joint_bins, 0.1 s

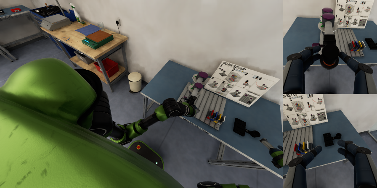R joints 48 12 113 65 -100 58, 552 -492 1052, 81 -13 -57, -16 -99 0, 39, tips 0 -29 145, 12 28 147, -12 28 147. L joints -34 0 132 16 -70 101, 520 -42 1069, 81 -6 -58, -9 -100 -1, 46, tips 0 32 145, 12 -32 147, -12 -31 146. Torso joints 634. Base. Camera 90 41 1628, 45 33 -83, 59 -80 0

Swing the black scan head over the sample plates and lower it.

128 128 128 128 128 128 80 128 128 128 128 128 128 128 128 128 133 128 127 138 124 120 94 128 128 128 128 128 128 128 128 128 128 128 128 128
